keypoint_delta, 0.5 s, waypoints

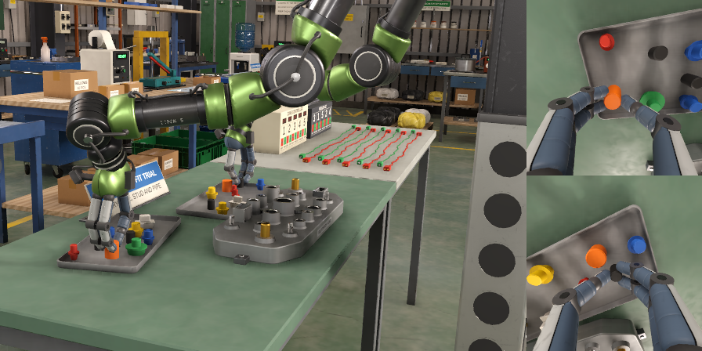R -49 390 1708, 4 100 6, 59 -7 81, 7, tips 0 -12 145, 12 11 147, -12 12 147. L -262 384 1135, -2 100 -5, 36 5 93, 16, tips 0 16 145, 12 -16 146, -12 -17 146. Base. Camera 430, 1 22 98, 100 -3 0

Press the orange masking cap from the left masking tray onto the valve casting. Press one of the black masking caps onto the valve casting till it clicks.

R568453438503499505495500494t500507497i500494498m500494498 L593458525493499485515501512t500494498i500505498m500506498 B500500500
